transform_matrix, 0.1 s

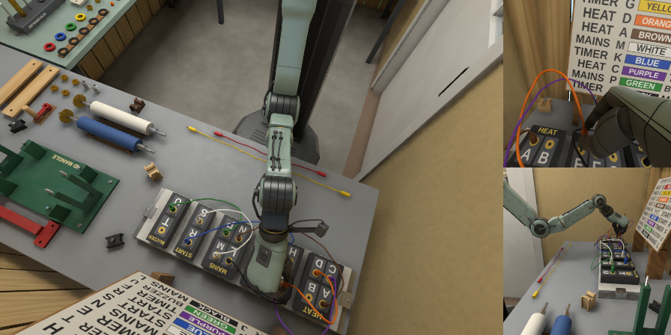R 742 335 145, 3 45 -89, 100 -5 0, 0, tips 17 42 149, 22 68 151, 8 54 76, -14 52 67. Base. Camera 789 249 852, -36 -19 -91, -50 86 2
matrix: 0.045 0.999 0.027 0.742 0.890 -0.053 0.453 0.335 0.453 0.004 -0.891 0.145; gripper: 0.000; thumb: 0.017 0.042 0.149; index: 0.022 0.068 0.151; middle: 0.008 0.054 0.076; ring: -0.014 0.052 0.067
base: 0.000 0.000 0.000

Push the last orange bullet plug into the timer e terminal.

matrix: 0.041 0.999 0.017 0.742 0.851 -0.044 0.523 0.335 0.523 -0.007 -0.852 0.113; thumb: 0.021 0.060 0.143; index: 0.024 0.051 0.144
